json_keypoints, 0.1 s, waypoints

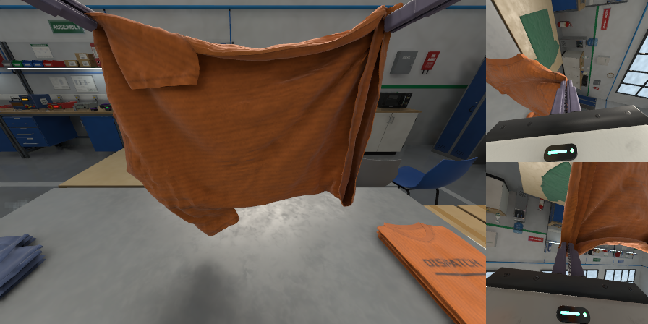R 532 -273 653, 89 34 -31, -36 93 0, 6. L 522 272 654, 82 -45 -36, 41 1 91, 3. Base. Head 0 27. Camera 162 0 560, 89 0 -45, 0 -100 0
{"right": {"points": [425.6, -314.2, 690.0, 536.7, -285.1, 652.8, 527.5, -261.3, 652.7]}, "left": {"points": [424.2, 325.4, 697.1, 527.2, 271.7, 664.8, 517.8, 271.4, 643.7]}, "base": [0.0, 0.0, 0.000], "head": [0.001, 0.470]}

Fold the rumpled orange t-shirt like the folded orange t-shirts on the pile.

{"right": {"points": [425.8, -314.9, 691.5, 536.8, -286.2, 653.7, 527.0, -261.1, 653.6]}, "left": {"points": [424.5, 326.4, 697.9, 526.5, 272.0, 664.1, 518.4, 271.8, 645.8]}, "base": [0.5, 0.0, 0.000], "head": [0.001, 0.460]}
